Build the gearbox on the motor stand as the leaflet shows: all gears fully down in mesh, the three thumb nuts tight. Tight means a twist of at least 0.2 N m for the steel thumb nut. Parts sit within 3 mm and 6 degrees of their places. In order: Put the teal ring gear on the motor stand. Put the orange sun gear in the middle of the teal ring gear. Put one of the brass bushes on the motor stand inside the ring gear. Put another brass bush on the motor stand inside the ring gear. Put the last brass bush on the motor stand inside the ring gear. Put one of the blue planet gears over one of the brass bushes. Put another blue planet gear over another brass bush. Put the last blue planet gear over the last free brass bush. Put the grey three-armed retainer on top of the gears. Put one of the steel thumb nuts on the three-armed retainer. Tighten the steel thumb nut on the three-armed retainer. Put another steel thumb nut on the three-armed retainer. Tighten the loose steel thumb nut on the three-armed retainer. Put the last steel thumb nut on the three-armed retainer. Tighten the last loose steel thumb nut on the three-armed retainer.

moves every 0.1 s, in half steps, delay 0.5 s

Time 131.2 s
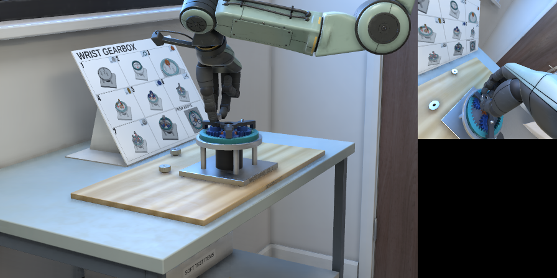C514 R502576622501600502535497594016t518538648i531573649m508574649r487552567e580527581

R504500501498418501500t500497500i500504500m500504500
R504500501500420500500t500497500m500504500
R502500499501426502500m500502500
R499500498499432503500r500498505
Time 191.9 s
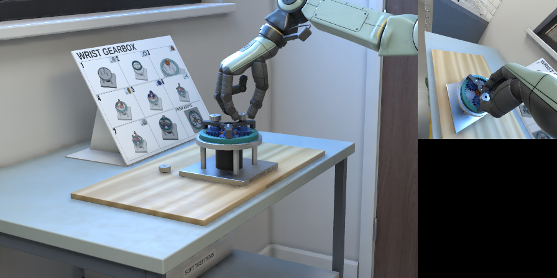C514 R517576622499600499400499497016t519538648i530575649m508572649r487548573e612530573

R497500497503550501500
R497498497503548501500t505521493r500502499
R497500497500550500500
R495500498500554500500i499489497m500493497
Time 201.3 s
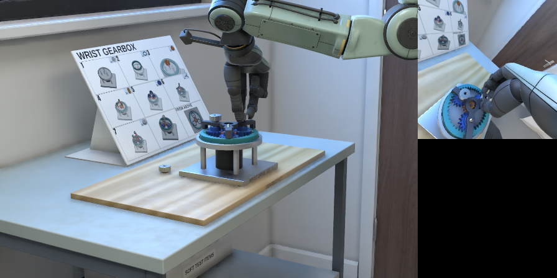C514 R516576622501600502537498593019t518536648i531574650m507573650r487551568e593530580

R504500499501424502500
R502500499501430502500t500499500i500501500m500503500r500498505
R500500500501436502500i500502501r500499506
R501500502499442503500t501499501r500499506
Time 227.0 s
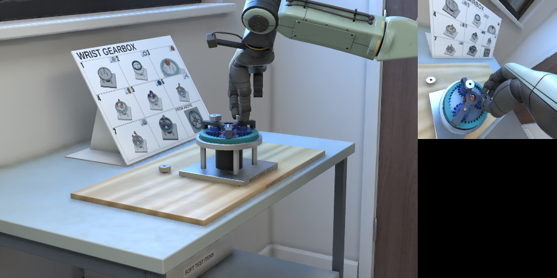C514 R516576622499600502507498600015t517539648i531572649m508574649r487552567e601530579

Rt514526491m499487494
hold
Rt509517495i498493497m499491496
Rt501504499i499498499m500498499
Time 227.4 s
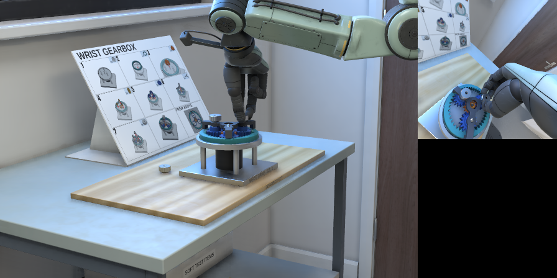C514 R516576622500600503538497592015t514539647i531571649m508575649r487552567e593530580

R501500502499496498500t499500500i500501500m500501500
R500500500499486498500t499500500
R502500499500470500500t500500499i500501500m500501500
R502500499500444500500i500501500m500501500
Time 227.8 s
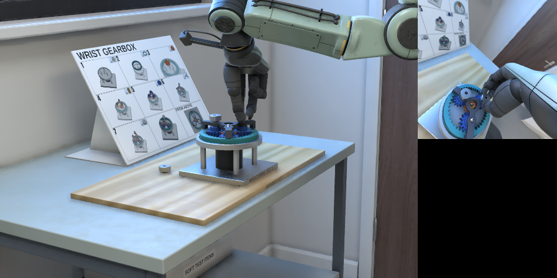C514 R516576622500600502538498592015t515539648i531571649m508574649r486552567e593530580

R504500499500422500500t501497499i500504500m500504500
R504500499498418501500t503496500i500506500m500505500r500498505
R504500501498422501500t505496501r500499506
R503500501501428502500m500501500r500499508
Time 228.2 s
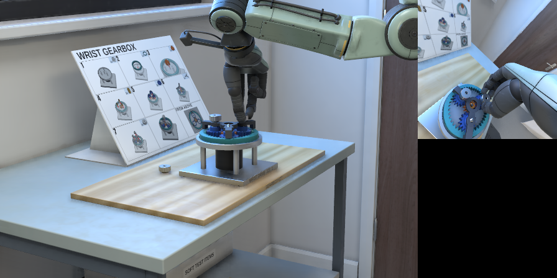C514 R516576622501600502531498595019t514537648i531573649m508576649r487552567e596530580

R500500500501434502500t502499501r500499507
R500500500501440502500i499501501r500499506
R502500499501448502500r500499504
R502500499501460502500t501501500
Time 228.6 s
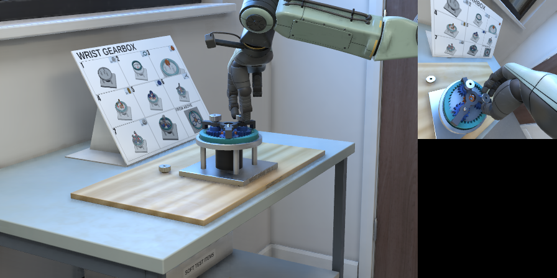C514 R516576622501600501476499597027t516533647i531578649m508580649r487550570e613530577

R500500500501474502500
R500500500498488501500
R501500502498496501500
hold
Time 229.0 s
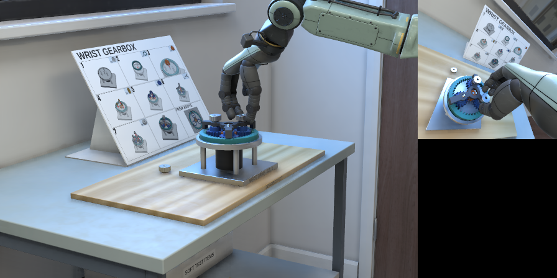C514 R516576622500600502434499575030t519531648i531580650m508580649r487549578e621529573

R500500500
Rt500502500i500496499m500499500
Rt500505500i500494499m500495500
Rt500508501i500494500m500492501
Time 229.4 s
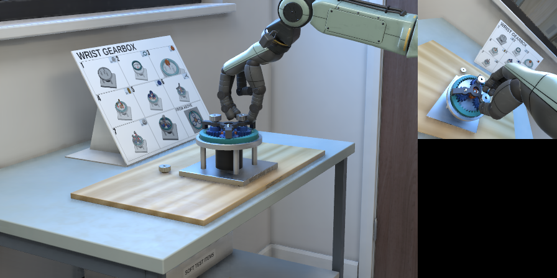C514 R517576622499600501422498563029t519532648i530580650m508580649r487549580e622529571

Rt500506500i500496500m500491500
R502500499500502500500t500498500i500496500m500496500
Rt501508498i500497499m500497499
R500502500500506500500t502519494i499492497m500493496r500500497
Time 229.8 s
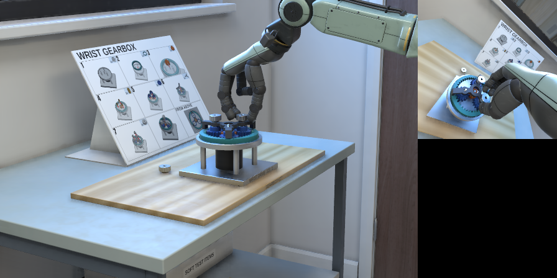C514 R517576622499600501422498563025t519534648i530577650m508579649r487549580e622529571

R501502497500518500500t503528490i498488495m499488494r500500496
R499500498500528500500t503529490i498488496m499488494
R498500501500534500500t504527490i498487496m499487494r500500497
R498500501500536500500m500486494r500500497
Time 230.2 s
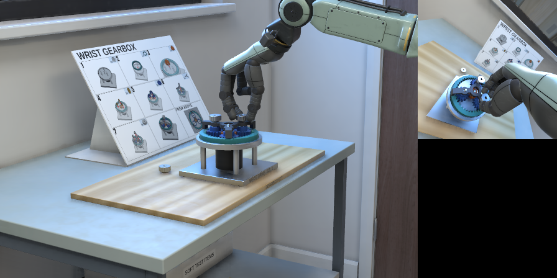C514 R517576622499600501423498563019t519536649i531574650m508574650r487549580e622529571

R498500501500536500500r500500497
R499498503500538500500t508526491r500501497
R499500503500538500500i497489496r500501497
R500500500499536498500
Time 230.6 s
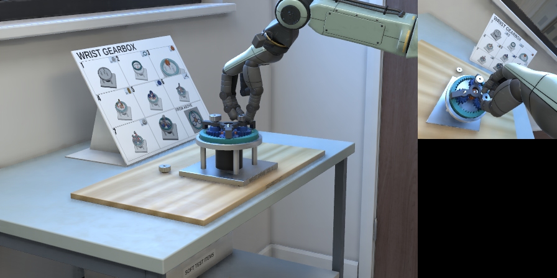C514 R517576622499600501436498577015t517539648i531573649m507574650r487549575e621529573

R501498502499538498500t513525491i497491496m499487494r500501497
R501500502499538498500
R501500502499538498500t514524492i497491497r500501498
R501500502500538500500t514525492i497490497r500501498
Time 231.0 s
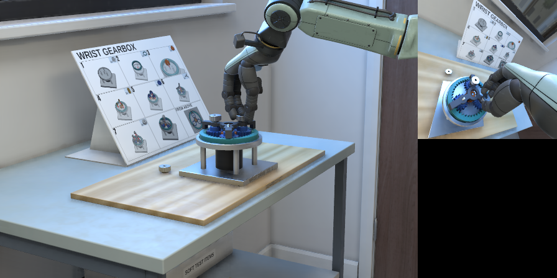C514 R516576622498600502459498591014t513539648i532571649m508574650r487550571e617530576

R498500501500536500500t514526491i497488496
R498500501499532498500
R498500501499520498500
hold
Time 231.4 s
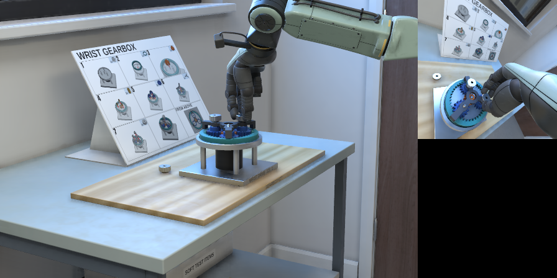C514 R517576622500600502486498599015t514539648i531572649m508574649r487551568e610530578

hold
Rt509517495i498492497m500492497
R501498502500500500500t502504499i499498499m500498499
Rt500499500i500501500m500501500
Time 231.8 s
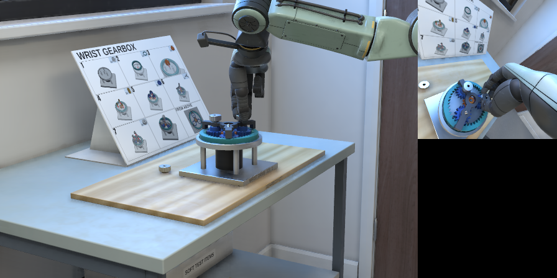C514 R516576622500600502508498600015t516539648i531572649m508573649r487551567e603530579

hold
Rt501500500i500501500m500501500
Rt501500500i500501500
Rt501497500i500504500m500504500
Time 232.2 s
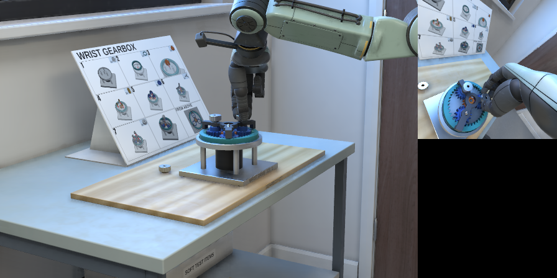C514 R516576622500600502507498600016t516538648i532573649m508574650r487551567e603530579

Rt503495500i499506500m500505500r500498505
Rt504495500r500498506
Rt503498500i499502500r500499506
R497500499r500499507
R497500499498498501500r500499506
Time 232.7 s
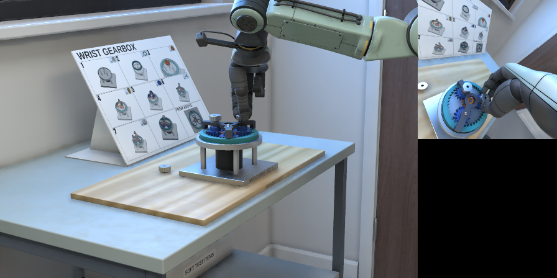C514 R517576622500600502508498600021t515535648i532576650m508576650r487551567e603530579

R498500501498488501500r500499505
R500500500500476500500
R502500499500454500500
R504502501500434500500
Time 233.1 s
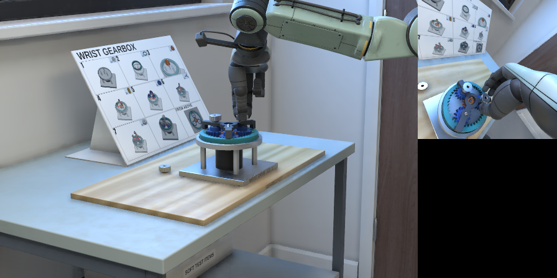C514 R516576622500600502508498600030t519531648i531580650m508580650r487549575e603530579

R504500501501430502500
R502498499501434502500
R500500500501440502500
R501502502501444502500
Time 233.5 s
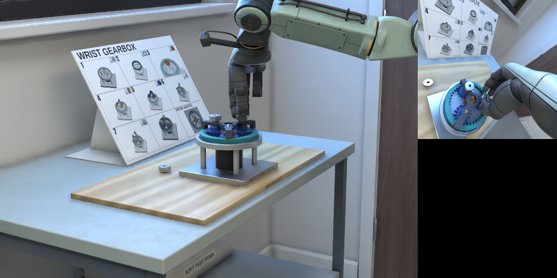C514 R516576622500600501488499599029t519532648i531580650m508580650r487548579e608530578

R501500502501454502500
R503498501501466502500
R500498500499480503500
R500500500
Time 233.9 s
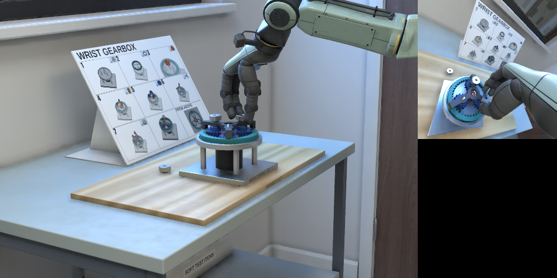C514 R516576622500600501441499581029t519532648i531580650m508580650r487548579e620529574

R500500500500500500500
hold
R500500500m500499500
Rt501504500i500497500m500496500
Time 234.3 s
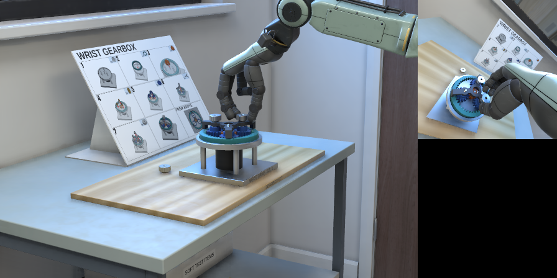C514 R516576622498600501422498562029t519532648i531580650m508580650r487548579e622529571

R503502501t501507500i500493500m500493500
Rt500510500i500490500m500495500
R502500499500502500500t500500501i500496500m500495500
R500500500t500502499i500500499m500499499
R500502500499502498500t501513496i499495498m500494497r500500498
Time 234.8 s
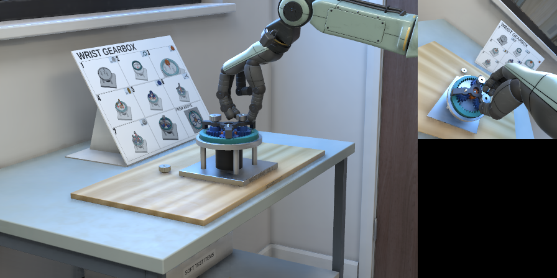C514 R516576622498600501422498562029t519532648i531580650m508580650r487548579e622529571

R500502500499512498500t502523492i498490496m500490495r500500496
R500500500500526500500t502519494i498491498m500492497
R500498500502532499500t502519494i498490497m499490497r500500496
R500498500502536499500t503520493m499489496r500500497
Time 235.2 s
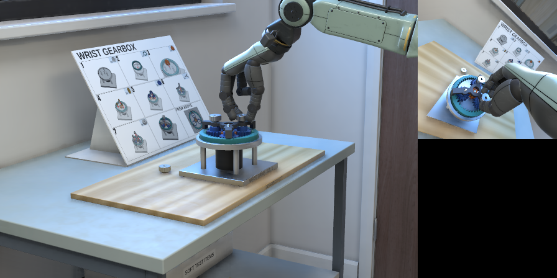C514 R517576622498600501422498563019t519536649i531574650m508574650r487548579e622529571

R500500500500536500500t504522493i498490497m499488495r500500497
R501498502500536500500t506523492r500501497
R501498502500538500500t508526491i498489496m499486494r500501497
R501500502500538500500t509526491r500501497
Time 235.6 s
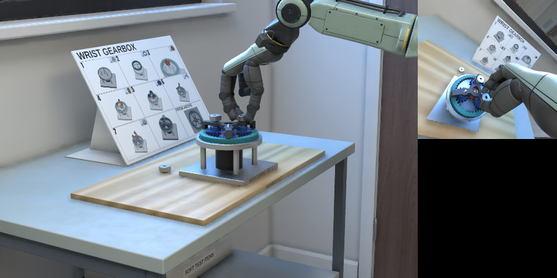C514 R517576622499600501431499573016t518538648i531574650m508574649r487548576e621529573

R501500502499536498500t510526491r500501497
R501498502499536498500t512526491
R500498500499538498500
R498498501500538500500t514526491r500502499
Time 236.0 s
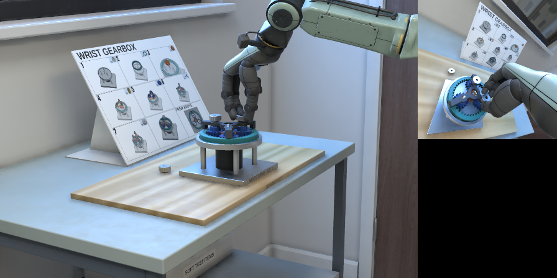C514 R516576622499600502453498588015t515539648i531572649m508574650r487549572e617530576

R496498499500538500500
R496498499499536498500t515525491i497487495m500492496
R496498499499524498500
Rt516525491
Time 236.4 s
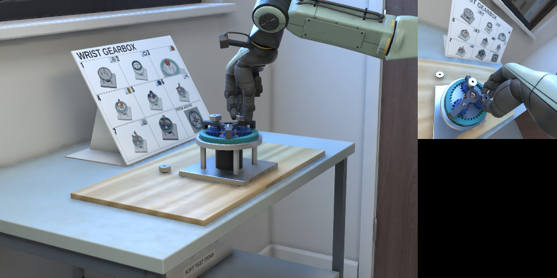C514 R517576622500600502479498598014t513539647i531573649m507572649r487550568e611530578

hold
hold
Rt509516495i498492497m500493497
Rt501503500i500498500m500499500
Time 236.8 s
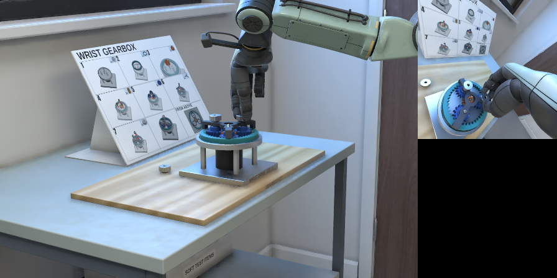C514 R517576622500600502506498600014t514539648i531573649m507571649r487552567e603530579

Rt499500500i500501500m500501500
Rt499500500
Rt500500499m500501499
Rt501500500i500501500
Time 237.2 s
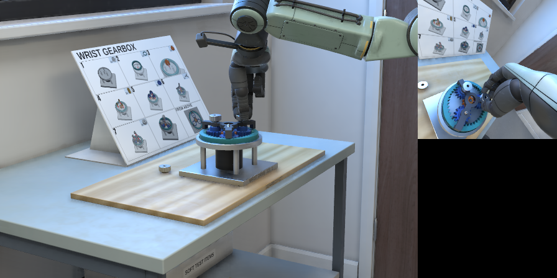C514 R517576622501600502507498600015t516539648i531573649m507572649r487552567e603530579

Rt501497500i500504500m500504500
Rt504495500i499506500m500506500r500498505
Rt505494500i499504500m501507501r500499506
R500496500t504497501m501503501r500499506
R500478500t502500501r500499506
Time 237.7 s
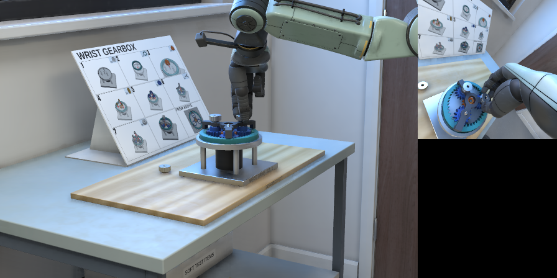C514 R516576622501600502508498600019t514536648i532575650m507574649r487552567e603530579

R492464501r500498505
R462464500500492500500r500498505
R430476499500482500500
R400496499500474500500
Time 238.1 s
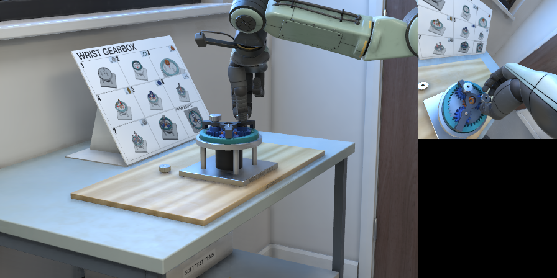C514 R516576622501600502508498600031t519531648i531580650m508581650r487551573e603530579

R383514498500468500500
R379524498498466501500
R384534496499464503500
R408558498499464504500
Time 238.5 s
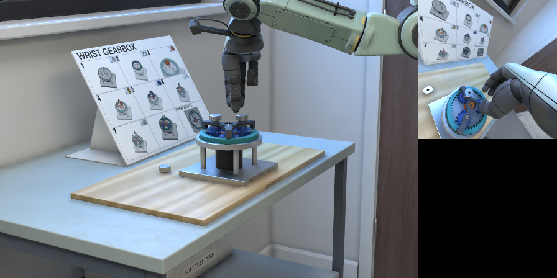C514 R508569622500600502501498600029t519532649i531580650m508580650r487548579e596530580

R436580499499468504500
R468584498499474503500
R491576499501480504500
R502556499501488504500
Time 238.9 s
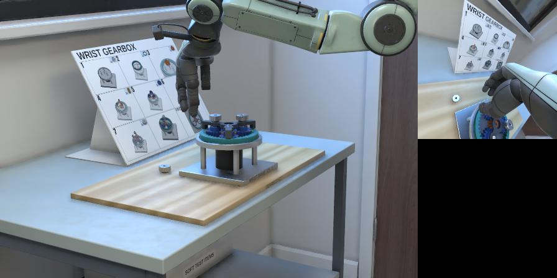C514 R482574621501600501476499597029t519532649i531580650m508580650r487548580e579527582

R504534501499494503500
R503514501
R500506500
R500502500
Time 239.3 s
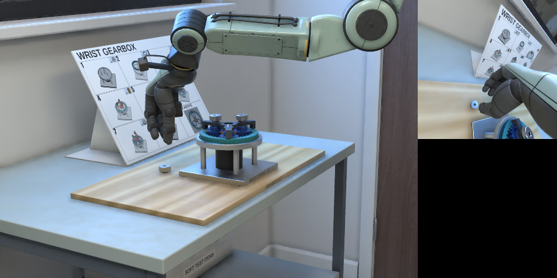C514 R473591621500600501457499590029t519532649i531580650m508580650r487548580e575526583

hold
hold
R501506497t500498500i500502500m500502500
R503514497502500499500t500496500i500504500m500504500
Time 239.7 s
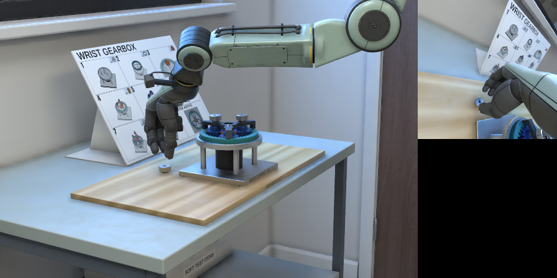C514 R473595621499600501454499589029t519532649i531580650m508580650r487548580e576526583

R503524497
R501528497
R499528498
R500524500
R500516500
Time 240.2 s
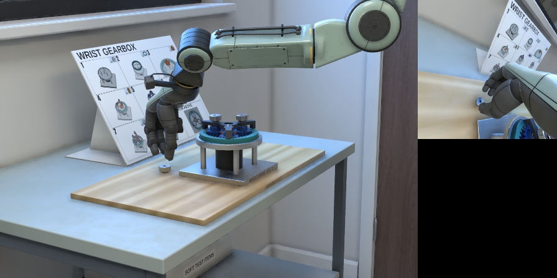C514 R474597620499600501454498589033t519530649i531582650m508582650r487548580e576526583

R500508500
R500502500
R500502500
hold
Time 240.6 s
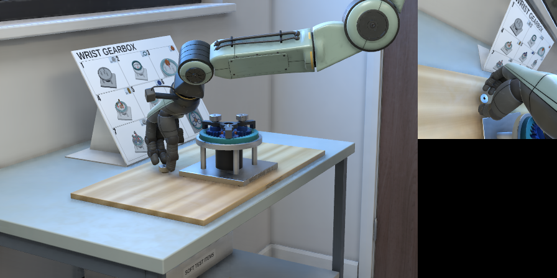C514 R474603620500600502454498589037t519528649i531584650m508584650r487548580e575526583

hold
R502500499500498500500t500504500i500499500m500498500
Rt500507500i500496500m500495500
Rm500495500
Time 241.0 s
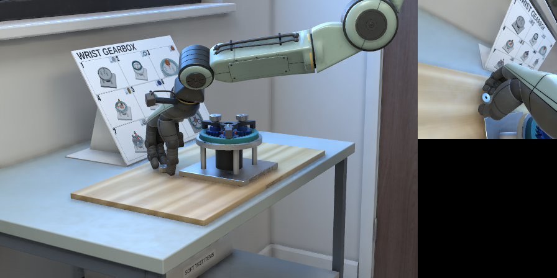C514 R474604620499600502454498589037t519528649i531584650m508584650r487548580e574526583

Rt500506500i500496500m500495500
Rt500505500i500496500m500495500
Rt500505500i500496500m500495500
Rt500505500i500496501m500495500
Rt500501499i500496500m500500499
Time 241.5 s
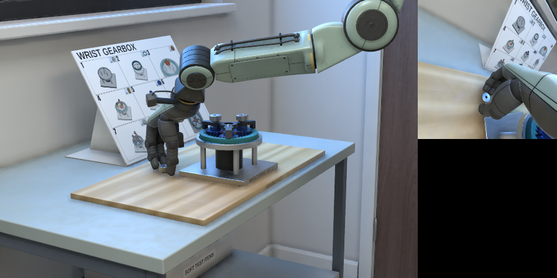C514 R474604620499600502454498589030t519533649i531582650m508581650r487548580e575526583

Rt500500499i500495500m500500499
Rt500506498i500498499m500496499
Rt501513497i499497498m499493498r500501497
Rt502515496i499496498r500500496
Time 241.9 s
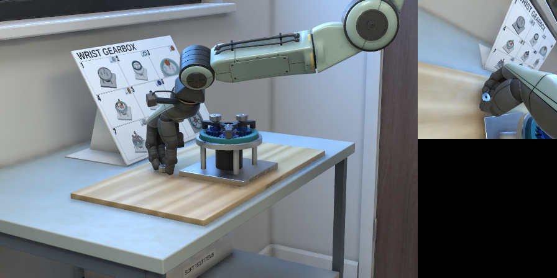C514 R474604620499600502454498589020t519537649i531577650m508576650r487548580e575526583

Rt501514497
R500490500t501512497i499494499m500494498r500500497
R500478500m500493498r500500497
R500460500500490500500r500500497
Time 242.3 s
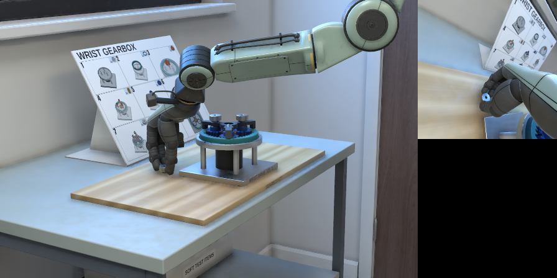C514 R474604620499600502454498589018t519537649i531575650m509575650r487548580e575526583

R500448500500476500500r500501497
R501448502500464500500m500493497r500501497
R503456501500456500500t501513496i499493498r500501497
R504460501500454500500t501515496m500492497r500501497
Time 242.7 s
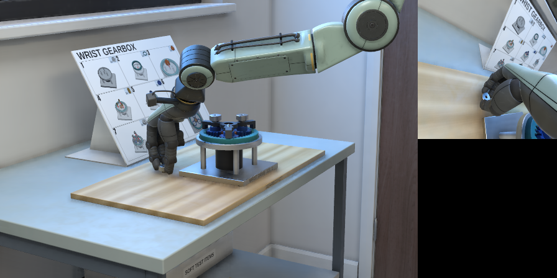C514 R474603620499600502454498589017t520539649i531576650m508575650r487548575e575526583

R504462501500454500500t501516495i499492497m500491496
R508466497500454500500r500501498
R511468496500454500500i499493498r500502499
R518468496498454501500
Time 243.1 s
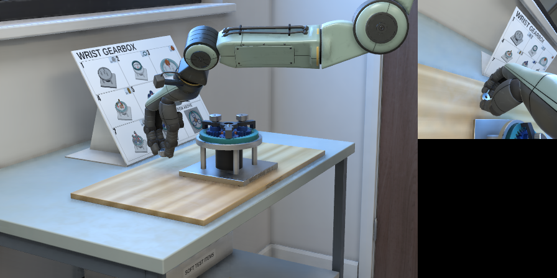C514 R474592620499600502436498577017t520539649i531575650m508575650r487549571e582528583

R521470495498454501500
R525472493500452500500
R529476492500450500500
R533478491499448498500
